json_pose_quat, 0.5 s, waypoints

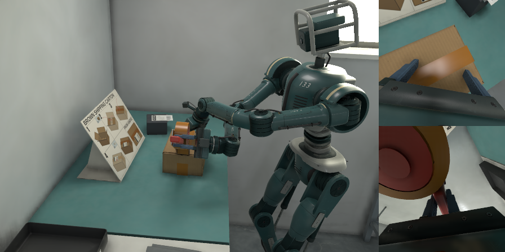R 641 92 243, 98 -15 14, 20 47 -86, 22. L 516 -188 120, 24 -42 -88, -87 -49 0, 110. Base. Camera 910 1194 816, -25 -88 -41, -97 26 3
{"right": {"position": [0.641, 0.092, 0.243], "rotation": [0.622, -0.284, 0.590, -0.429], "gripper": 0.022}, "left": {"position": [0.516, -0.188, 0.120], "rotation": [0.125, 0.836, -0.489, 0.215], "gripper": 0.110}, "base": [0.000, 0.000, 0.000]}

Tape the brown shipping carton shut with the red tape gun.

{"right": {"position": [0.652, 0.118, 0.221], "rotation": [0.617, -0.291, 0.591, -0.431], "gripper": 0.000}, "left": {"position": [0.517, -0.189, 0.114], "rotation": [0.125, 0.837, -0.489, 0.212]}}
